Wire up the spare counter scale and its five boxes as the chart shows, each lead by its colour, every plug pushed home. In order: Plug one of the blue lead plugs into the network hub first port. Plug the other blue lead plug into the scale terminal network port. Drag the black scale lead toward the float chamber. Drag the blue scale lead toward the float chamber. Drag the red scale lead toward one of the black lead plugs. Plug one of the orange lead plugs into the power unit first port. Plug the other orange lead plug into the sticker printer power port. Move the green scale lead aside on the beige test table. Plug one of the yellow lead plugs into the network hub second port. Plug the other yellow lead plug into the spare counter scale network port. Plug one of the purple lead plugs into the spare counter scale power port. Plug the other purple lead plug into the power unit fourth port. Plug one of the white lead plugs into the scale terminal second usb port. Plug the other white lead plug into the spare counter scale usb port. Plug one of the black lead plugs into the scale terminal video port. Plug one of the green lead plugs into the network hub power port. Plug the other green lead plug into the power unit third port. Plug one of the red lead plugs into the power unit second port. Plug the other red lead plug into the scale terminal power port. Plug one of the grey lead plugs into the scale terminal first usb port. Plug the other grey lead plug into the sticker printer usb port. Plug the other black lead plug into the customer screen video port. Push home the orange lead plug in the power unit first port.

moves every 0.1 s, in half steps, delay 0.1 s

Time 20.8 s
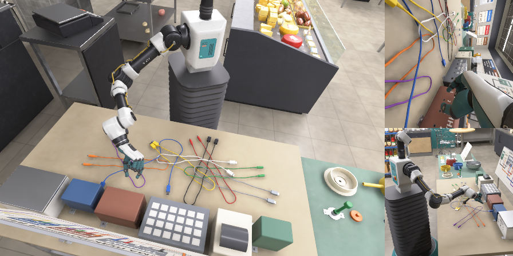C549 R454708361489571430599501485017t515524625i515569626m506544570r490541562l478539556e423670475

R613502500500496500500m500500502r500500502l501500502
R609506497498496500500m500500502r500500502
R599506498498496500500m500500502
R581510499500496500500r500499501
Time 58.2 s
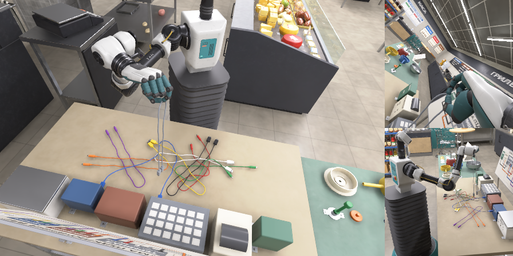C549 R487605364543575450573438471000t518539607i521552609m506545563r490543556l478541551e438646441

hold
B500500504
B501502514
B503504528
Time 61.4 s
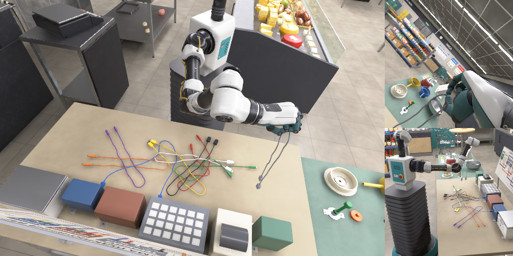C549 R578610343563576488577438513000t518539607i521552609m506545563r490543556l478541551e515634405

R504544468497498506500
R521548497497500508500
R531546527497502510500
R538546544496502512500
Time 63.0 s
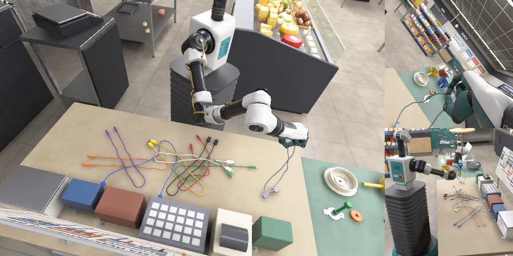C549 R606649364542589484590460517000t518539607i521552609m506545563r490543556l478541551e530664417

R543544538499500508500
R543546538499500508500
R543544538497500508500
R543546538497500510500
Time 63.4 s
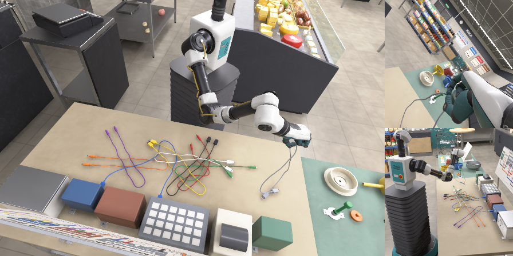C549 R614658370538591483592465517000t518539607i521552609m506545563r490543556l478541551e537669422

R541546540497500510500
R541546538499500508500
R539548538499500508500
R539550538497500508500
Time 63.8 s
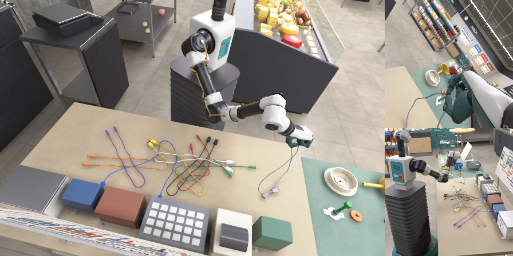C549 R623668377532593482594471517000t518539607i521552609m506545563r490543556l478541551e546675431

R539548540497500508500
R539548540499500508500
R539550538499500508500
R537550536497500508500
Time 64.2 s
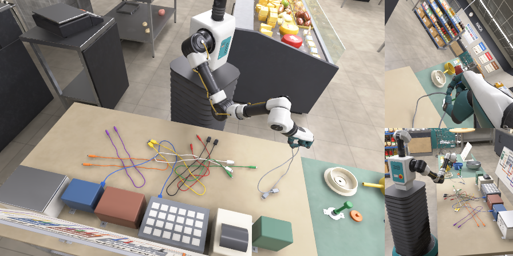C549 R632680385526595481596477518000t518539607i521552609m506545563r490543556l478541551e555679443

R537550538497500508500
R537550538497500508500
R535552537497500508500
R535550535499500508500
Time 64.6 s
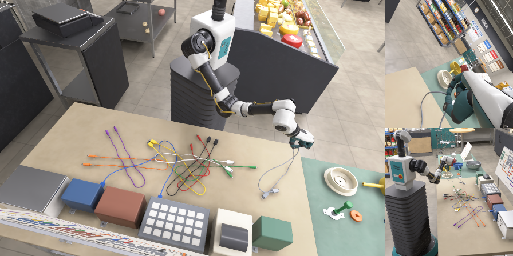C549 R639690391521596480597482518000t518539607i521552609m506545563r490543556l478541551e560680450

R535552535499500508500
R536552533497500510500
R535556535497500510500
R534554533497500508500
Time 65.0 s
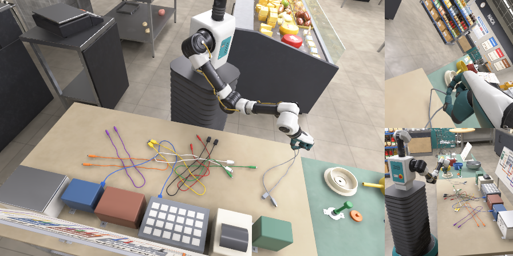C549 R646702398515597479598489518000t518539607i521552609m506545563r490543556l478541551e565680457

R534556533497500508500
R532556531497500508500
R532556531499500506500
R528556528499500506500
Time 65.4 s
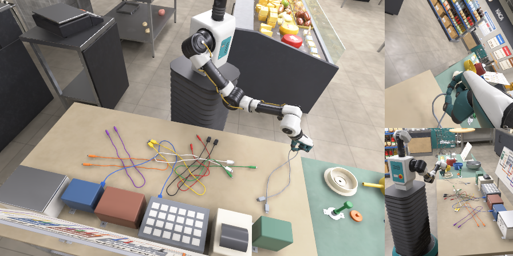C549 R654716405509597477598495519000t518539607i521552609m506545563r490543556l478541551e570678463

R527556526497500506500
R521546523497500504500
R516532518497500504500
R509516509
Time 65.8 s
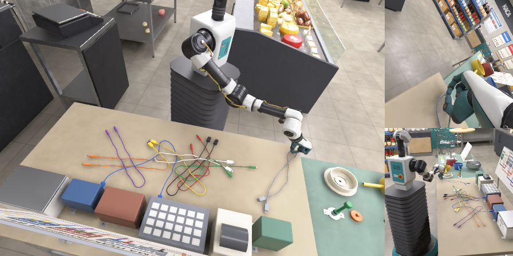C549 R659727409505597477598499519000t518539607i521552609m506545563r490543556l478541551e573676465

hold
R497500504
hold
hold
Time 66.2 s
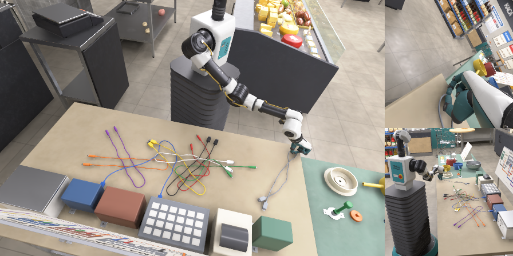C549 R659728410505597476598500519000t518539607i521552609m506545563r490543556l478541551e573675465

hold
R497498504502502500500t500504497i500495496m500499503r500499502l500499501
R494484501t499498499i498503498m500498507r500499504l501499503
R490464499500500500500t499494500i498508499m500499507r500496507l501498507
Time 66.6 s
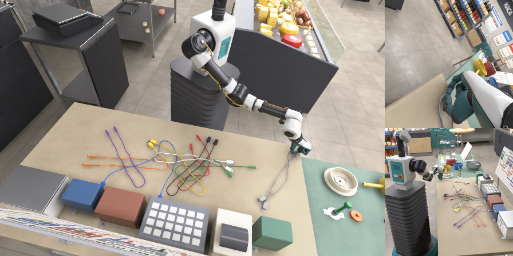C549 R659728410504597477598500518000t518538606i521552609m506544564r490543557l478541551e573675465

R481438491t499494500i497509499m500500506r500498507l500499505
R470426486i498507500m500500506r500499505
R462426481i499503500m500499503r500501503l500500502
R464438483m500500502r500500502
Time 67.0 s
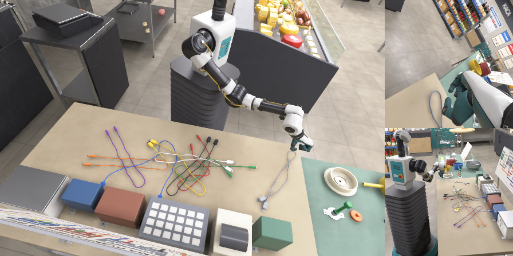C549 R654715407505597476598499518005t517533606i518562607m506543574r490540565l478539557e571678465

R475460488
Rl501500501
hold
hold
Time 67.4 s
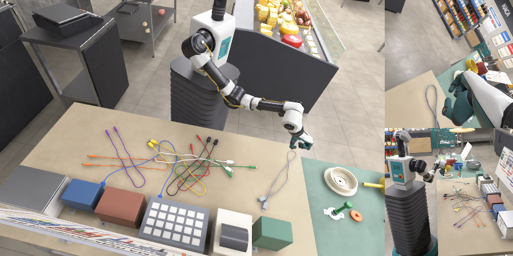C549 R650710405505597477598500518005t517532606i518562607m507543574r490540566l479539559e570678464

B499500499
B494496492
B484489480
B473481467
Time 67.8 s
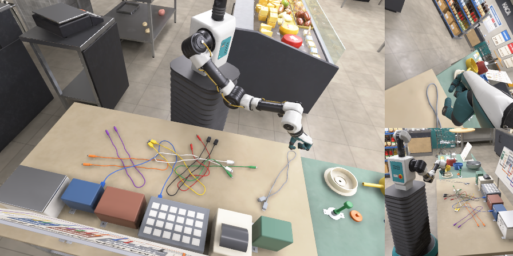C549 R648711404504597476599500517005t517532606i518562608m507543574r490540566l479539559e569678464

B466477458
B464476455
B468479459
B475483468
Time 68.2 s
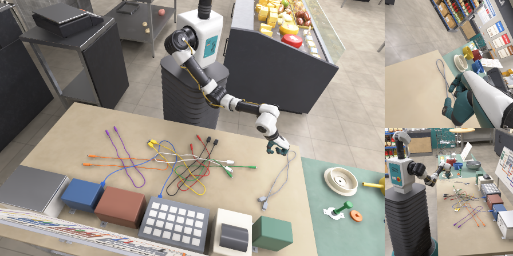C549 R610710394501597476600499503005t517532606i518562608m507543574r490540566l479539559e541679463

B486491482
hold
hold
hold
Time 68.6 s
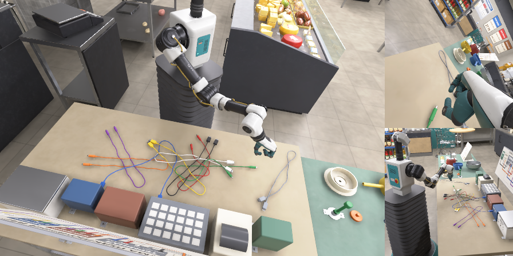C549 R604710392500597476600500500005t517532606i518562608m507543574r490540566l479539559e535678464

hold
hold
hold
hold
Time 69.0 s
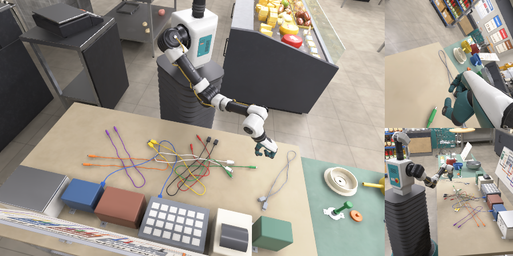C549 R603710392500597476600500500005t517532606i518562608m507543574r490540566l479539559e535678464

hold
hold
hold
R498496502498510500500
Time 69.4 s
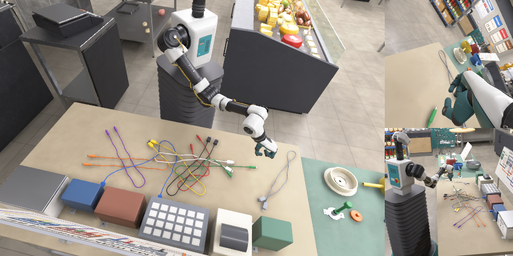C549 R603710392500597476600500500005t517532606i518562608m507543574r490540566l479539559e535678464

R494496501498520500500t501503499i501497499m500500499r500500499
R486496500498530500500t501500500i500500501m499500500r500501500
R477496495496534499500t500502499i500498499r500500499
R477498495496528501500t500504499i500496499m500500498r500500497l500500498
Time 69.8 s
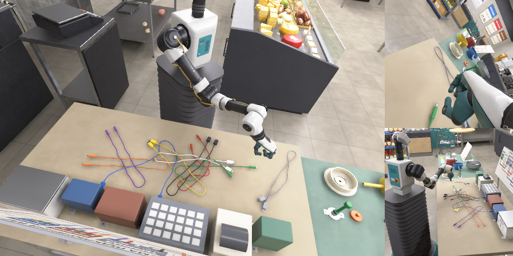C549 R600710391496597475598499481004t518534606i518561608m506543574r490540566l479539559e535681468

R486496496t500500501i500499500m500500501r500500501l500500501
Ri500501501r500500501
hold
hold
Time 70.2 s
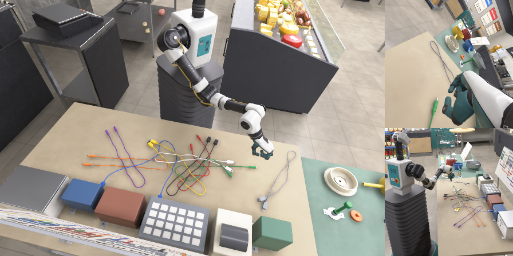C549 R598710390494596474597500476003t518534607i518561608m506543574r490540566l479539560e535682469

hold
hold
hold
R498496502
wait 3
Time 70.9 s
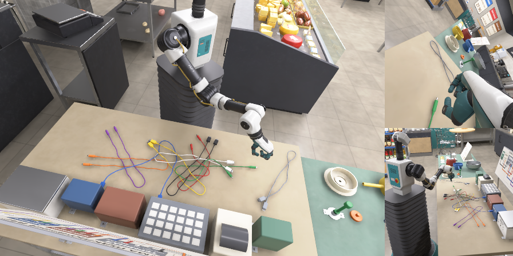C549 R598710390494596474597500476004t518534607i518561608m506543574r490540566l479539560e534682469

R478492501
R450488499
R423486489
R410488481500502500500
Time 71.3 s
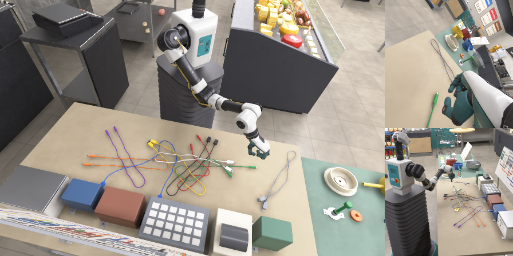C549 R592709390494596474597500476004t518534607i518561608m506543574r490540566l479539560e532684469

R412488478500516500500
R422490477498530502500
R427492476495538503500
R425494475495538503500
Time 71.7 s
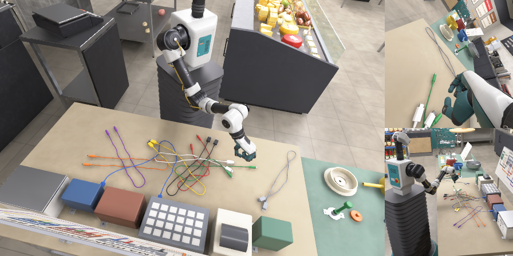C549 R574707384490596474593500462004t518534607i518561608m506543574r490540566l479539560e522690468

R421492473495538503500
R417492470497540504500
R415492470497540504500
R416494468495540503500
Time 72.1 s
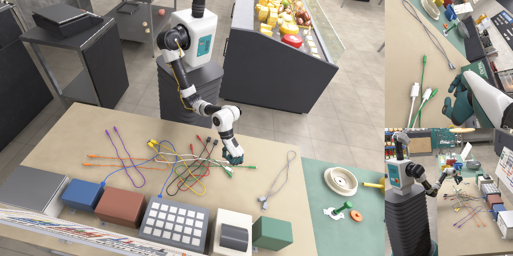C549 R554706378480595477576500435004t518534607i518561608m506543574r490540566l479539560e513694466

R414492468495538503500
R414494468497538504500
R414494466497540504500
R416496466497540506500
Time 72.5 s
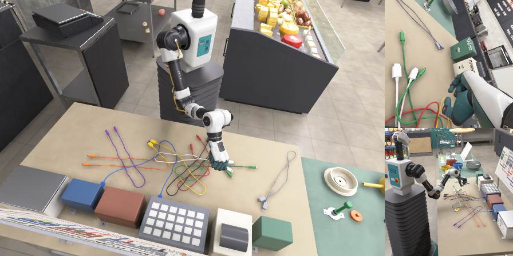C549 R538706372473594480559500419004t518534607i518561608m506543574r490540566l479539560e505695462

R418496466497538506500
R420496466497538506500
R422496467497538504500
R426496469499540504500
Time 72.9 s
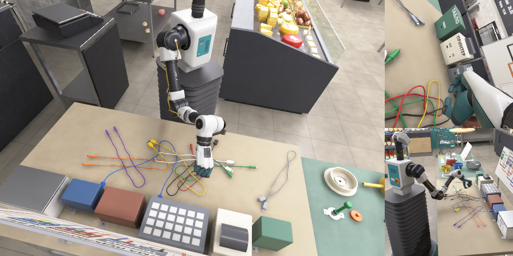C549 R521706364466593488534500406004t518534607i518561608m506543574r490540566l479539560e496695457

R430496470499540506500
R433498472499538506500
R437498473499538506500
R441500475499538504500
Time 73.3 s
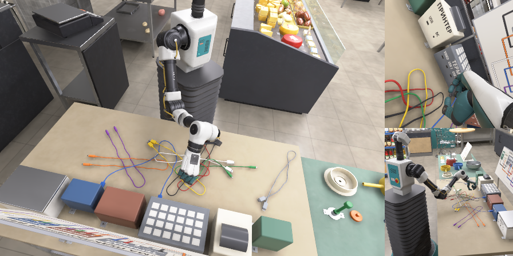C549 R504706358461592500503501400004t518534607i518561608m506543574r490540566l479539560e490690449

R448500479499538504500
R454502481499538506500
R460500482499540506500
R467502487501538504500
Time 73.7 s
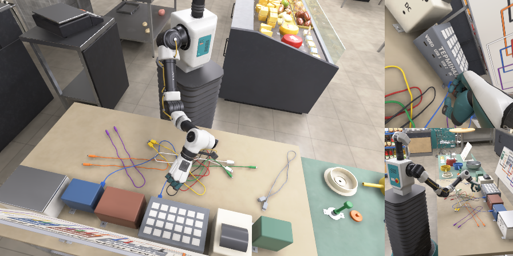C549 R494707353459591511475500403004t518534607i518561608m506543574r490540566l479539560e490686443

R477502493501538504500
R484504496501534504500
R492504499501528504500
R496502499499520504500
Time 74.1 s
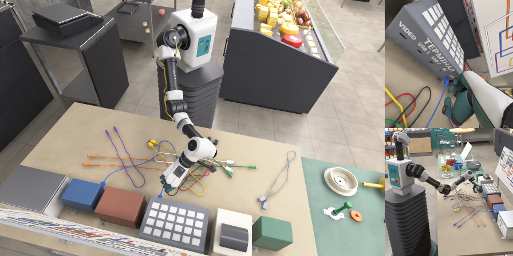C549 R490708352461589522452501412004t518534607i518561608m506543574r490540566l479539560e495680438

R500498502500512502500
hold
hold
hold
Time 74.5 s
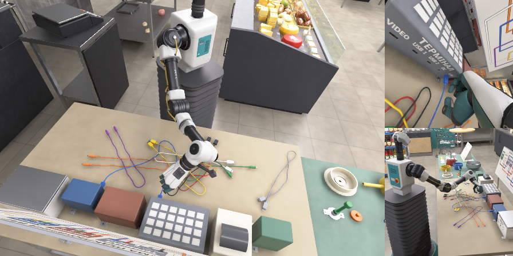C549 R490709352461589524447500415004t518534607i518561608m506543574r490540566l479539560e496678437

R500498502497500495500
R502502502493500489500
R504506501490500484500
R506510499490500484500
R507516497490500486500
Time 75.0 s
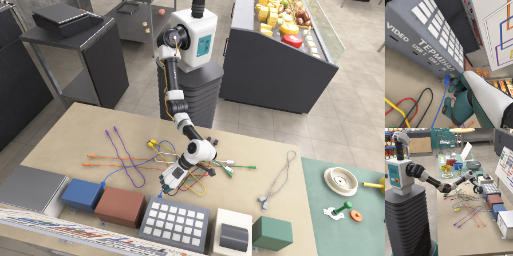C549 R491710352467592521447500415004t518534607i518561608m506543574r490540566l479539560e494680438

R509520495492500487500
R509524495492500485500
R509526493490498484500
R507530495491498489500
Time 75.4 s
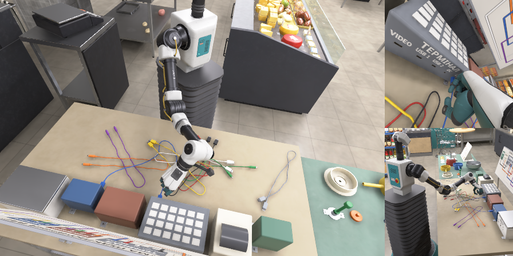C549 R493715350477596515447501415004t518534607i518561608m506543574r490540566l479539560e491682439

R507536495495500493500
R507532497
R506526501
R504512503
